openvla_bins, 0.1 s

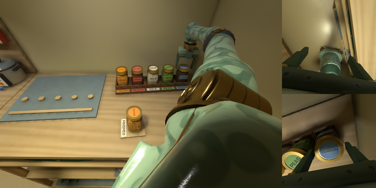R 277 -176 796, 0 72 69, 100 5 -5, 86. L -527 240 319, 3 72 69, 51 -60 61, 110. Base. Head -59 45. Camera 581, 0 -71 -70

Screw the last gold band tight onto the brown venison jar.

128 128 128 128 128 128 200 128 128 128 128 128 128 255 128 128 128 128 128
